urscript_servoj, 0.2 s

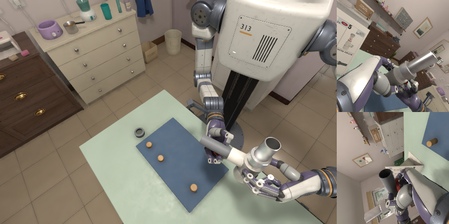R joints -1 -4 -34 117 -4 -22 153, 504 83 1076, 47 62 62, 77 6 -64, 19, tips 17 23 107, 17 71 108, 6 43 74, -10 40 66, -22 39 60. L joints 17 55 -15 115 106 -43 41, 501 157 1079, -14 -96 -23, -99 12 8, 44, tips 9 -16 124, 24 -74 126, 7 -76 125, -10 -42 56, -22 -41 51. Torso joints 716. Base. Camera 720 55 1529, -44 -35 -83, -57 82 -4
servoj([-0.0167, -0.0749, -0.5999, 2.0466, -0.0708, -0.3901, 2.6656]) # right
rq_move(204) # right
set_thumb([0.017, 0.023, 0.107]) # right
set_index([0.017, 0.071, 0.108]) # right
set_middle([0.006, 0.043, 0.074]) # right
set_ring([-0.010, 0.040, 0.066]) # right
set_little([-0.022, 0.039, 0.060]) # right
servoj([0.2975, 0.9544, -0.2623, 1.9993, 1.8556, -0.7474, 0.7156]) # left
rq_move(137) # left
set_thumb([0.009, -0.016, 0.124]) # left
set_index([0.024, -0.074, 0.126]) # left
set_middle([0.007, -0.076, 0.125]) # left
set_ring([-0.010, -0.042, 0.056]) # left
set_little([-0.022, -0.041, 0.051]) # left
set_torso([0.716])
set_base([0.000, 0.000, 0.0000])

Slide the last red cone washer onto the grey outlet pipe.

servoj([-0.0063, -0.0733, -0.6145, 2.0372, -0.1095, -0.3900, 2.7073]) # right
rq_move(207) # right
set_thumb([0.017, 0.024, 0.106]) # right
set_index([0.017, 0.070, 0.108]) # right
set_little([-0.022, 0.040, 0.060]) # right
servoj([0.2984, 0.9537, -0.2623, 1.9988, 1.8578, -0.7499, 0.7141]) # left
rq_move(178) # left
set_thumb([0.016, -0.057, 0.111]) # left
set_index([0.022, -0.054, 0.121]) # left
set_middle([0.006, -0.057, 0.119]) # left
set_ring([-0.010, -0.043, 0.056]) # left
set_little([-0.021, -0.041, 0.051]) # left
set_base([0.000, 0.000, -0.0003])
